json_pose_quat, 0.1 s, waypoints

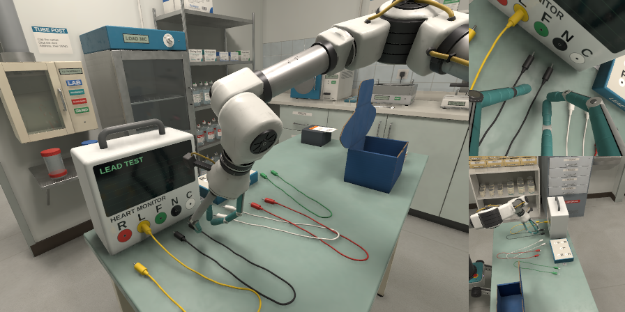R 659 -59 46, 49 -6 -87, 4 -100 9, 20, tips 0 -36 200, 6 3 200, -6 4 200. Base. Camera 291 231 387, 65 -67 -36, -73 -68 -4
{"arm": {"position": [0.659, -0.059, 0.046], "rotation": [0.039, 0.966, 0.030, 0.254], "gripper": 0.020, "thumb": [0.000, -0.036, 0.200], "index": [0.006, 0.003, 0.200], "middle": [-0.006, 0.004, 0.200]}, "base": [0.000, 0.000, 0.000]}

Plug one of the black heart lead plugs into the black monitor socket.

{"arm": {"position": [0.676, -0.059, 0.038], "rotation": [0.038, 0.967, 0.024, 0.252], "gripper": 0.012, "thumb": [0.000, -0.031, 0.200], "index": [0.002, 0.001, 0.200], "middle": [-0.002, 0.002, 0.200]}}
